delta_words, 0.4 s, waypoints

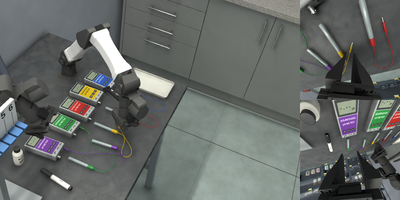R -244 1072 870, 54 84 6, 20 -19 96, 40. L 18 1183 1040, 1 100 -4, 87 1 50, 21. Camera 1215, 9 71 70, 99 -12 0

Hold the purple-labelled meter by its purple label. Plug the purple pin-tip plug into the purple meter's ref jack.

R right 0 L down 13 away 2 tipaway 0
